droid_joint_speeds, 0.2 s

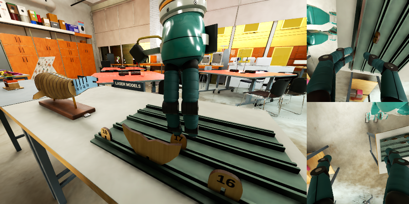R joints 19 147 19 88 -30 109 111, 292 -329 1332, 0 0 -100, 0 100 0, 126, tips 0 -75 146, 12 74 147, -12 74 147. L joints 127 67 -115 131 -75 51 96, 341 131 969, 0 -14 -99, 95 32 -4, 26, tips 0 22 145, 12 -21 146, -12 -21 146. Torso joints 472. Base. Head 41 20. Camera 178 61 1064, 71 62 -34, 66 -75 0

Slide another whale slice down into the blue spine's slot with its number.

[-0.02, 0.01, 0.00, 0.01, 0.01, -0.01, 0.00, 0.00, 0.000, 0.000, 0.000, 0.000, 0.000, 0.000, 0.000, 0.000, 0.000, -0.13, -0.74, 0.14, -0.30, -0.03, -0.18, 0.04, 0.80, 0.000, 0.000, 0.000, 0.000, 0.000, 0.000, 0.000, 0.000, 0.000, 0.003, 0.000, 0.000, 0.00, 0.00, 0.00]
